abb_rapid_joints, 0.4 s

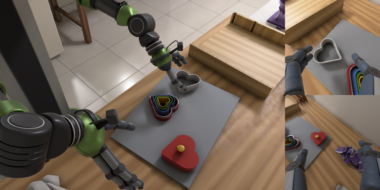R joints 14 5 98 54 -103 35, 583 -190 230, 62 34 -70, 57 -82 11, 126, tips 0 -75 146, 12 74 147, -12 74 147. L joints -2 -12 93 26 -33 87, 536 231 86, 57 38 -73, 47 -88 -8, 101, tips 0 59 145, 12 -58 147, -12 -58 147. Torso joints 818. Camera 721 -383 709, -32 56 -77, 86 50 0
T_ROB_R: MoveAbsJ [14.4,5.5,98.2,54.3,-103.2,34.9], vmax, fine, tool0;
T_ROB_R: g_MoveTo 126.1;
T_ROB_R: Set_thumb [0.0,-74.9,145.6];
T_ROB_R: Set_index [11.5,73.6,146.7];
T_ROB_R: Set_middle [-11.5,73.6,146.7];
T_ROB_L: MoveAbsJ [-2.3,-11.6,92.8,26.5,-33.2,86.9], vmax, fine, tool0;
T_ROB_L: g_MoveTo 100.6;
T_ROB_L: Set_thumb [0.0,59.4,145.3];
T_ROB_L: Set_index [11.5,-58.3,147.0];
T_ROB_L: Set_middle [-11.5,-58.3,146.9];
Set_torso [818.3];

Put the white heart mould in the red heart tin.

T_ROB_L: MoveAbsJ [-6.8,-7.9,89.0,-10.2,-29.7,133.7], vmax, fine, tool0;
T_ROB_L: g_MoveTo 100.8;
T_ROB_L: Set_thumb [0.0,59.6,145.3];
T_ROB_L: Set_index [11.5,-58.6,146.9];
T_ROB_L: Set_middle [-11.5,-58.6,146.9];
